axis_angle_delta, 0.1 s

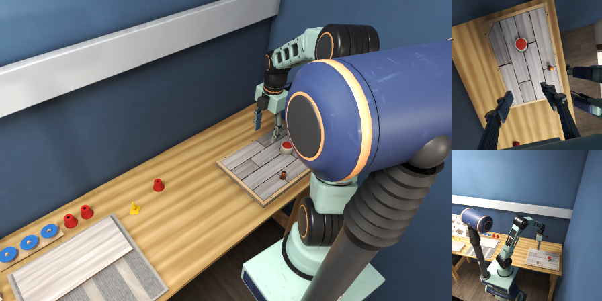R 457 -198 192, 0 0 -100, -99 -12 0, 72. Base. Camera -151 418 975, 56 -41 -72, -56 -83 4

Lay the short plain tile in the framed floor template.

done
